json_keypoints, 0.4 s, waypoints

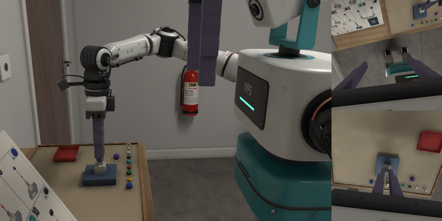R 498 -150 92, 1 0 -100, 7 -100 0, 14. L 278 126 370, 0 0 -100, 0 -100 0, 128. Base. Camera 361 628 453, -5 -95 -29, -100 5 2
{"right": {"points": [497.4, -150.0, 211.7, 497.1, -133.1, 91.7, 499.5, -166.9, 91.7]}, "left": {"points": [277.6, 126.5, 490.4, 277.5, 52.3, 370.5, 277.5, 200.3, 370.3]}, "base": [0.0, 0.0, 0.000]}

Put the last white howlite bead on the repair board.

{"right": {"points": [494.2, -147.0, 312.1, 494.0, -131.6, 192.1, 496.2, -162.4, 192.1]}, "base": [-0.2, 0.0, 0.000]}
